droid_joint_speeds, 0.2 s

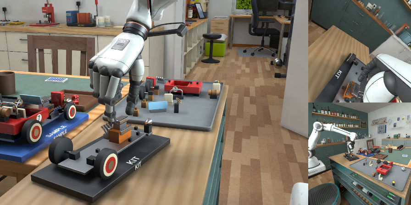R joints 29 26 88 9 94 -148, 592 -149 861, 6 0 -100, 22 98 1, 32, tips 21 30 176, 21 103 178, 9 62 105, -14 58 93, -30 56 83. Torso joints 363. Base. Camera 270 585 1137, 29 -91 -30, -95 -31 1

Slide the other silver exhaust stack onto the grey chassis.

[0.01, -0.07, -0.09, -0.05, 0.11, 0.11, 0.77, 0.000, 0.000, 0.000, 0.000, 0.000, 0.000, 0.000, 0.000, 0.000, 0.000, 0.000, 0.000, 0.000, 0.000, 0.000, 0.000, 0.000, 0.000, 0.00]
